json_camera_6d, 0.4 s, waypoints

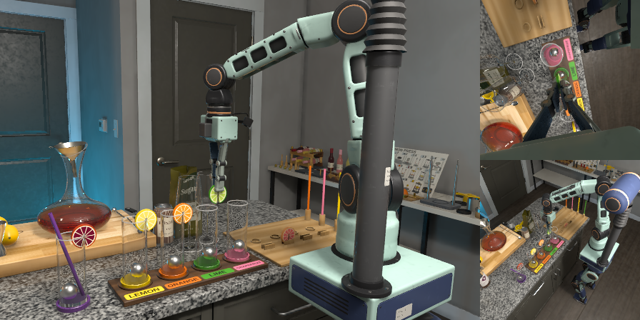R -60 64 1086, -3 99 16, 56 15 -81, 5. Base. Camera 1397, 2 -99 -16
{"arm": {"position": [-0.060, 0.064, 1.086], "rotation": [0.828, -0.068, 0.556, 0.560, 0.151, -0.815], "gripper": 0.005}, "base": [0.000, 0.000, 0.000]}

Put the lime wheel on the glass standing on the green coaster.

{"arm": {"position": [-0.062, 0.080, 1.089], "rotation": [0.828, -0.066, 0.557, 0.560, 0.152, -0.814], "gripper": 0.003}, "base": [0.000, 0.000, 0.000]}
